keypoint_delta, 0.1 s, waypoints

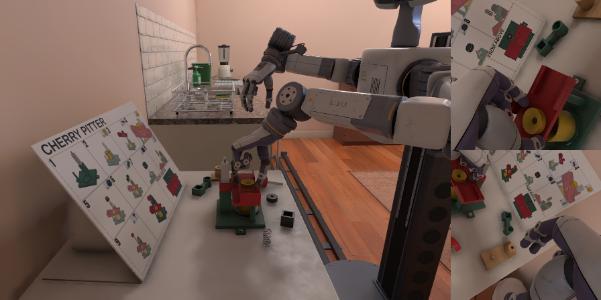R 104 169 910, 0 100 0, -82 0 -57, 62, tips 15 8 125, 24 85 126, 6 86 125, -10 40 66, -21 39 59. L 51 302 644, -9 98 -18, 90 0 -44, 28, tips 15 -17 124, 15 -75 126, 6 -44 65, -10 -41 58, -22 -40 52. Camera 402, 0 33 94, 100 1 0

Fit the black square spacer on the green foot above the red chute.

R501500501502501501495500496t500500500i500501500m500500500r500500499l499500500 L501500501504500498496500502t500500500i500499500m500500506r500501506l500501504
